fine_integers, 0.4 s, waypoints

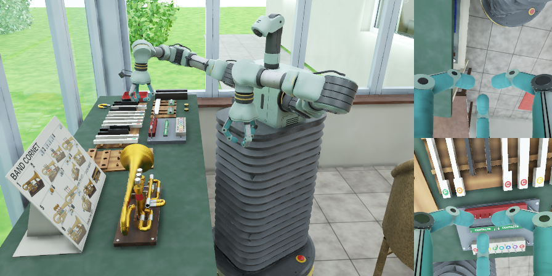R 412 -467 178, 10 -4 -99, -92 -39 -8, 28, tips 0 -22 133, 19 10 133, -19 11 132. L 340 219 216, 0 0 -100, -98 -17 0, 26, tips 0 21 133, 18 -10 133, -18 -10 133. Base. Camera 1017 1044 735, -49 -76 -43, -84 55 0
41156,-46740,17781,-25978,17163,-1614,2831,0,-2225,13259,1931,1046,13279,-1925,1115,13229,34021,21886,21636,24040,-20157,9,2566,0,2118,13261,1781,-1033,13271,-1788,-1047,13258,0,0,0

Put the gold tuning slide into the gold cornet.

41020,-46691,17851,-25989,17164,-1626,2846,0,-2140,13264,1913,993,13242,-1932,1126,13223,33879,21937,21677,24043,-20153,32,2532,0,2077,13253,1769,-1036,13248,-1810,-1025,13261,-3130,-2792,496
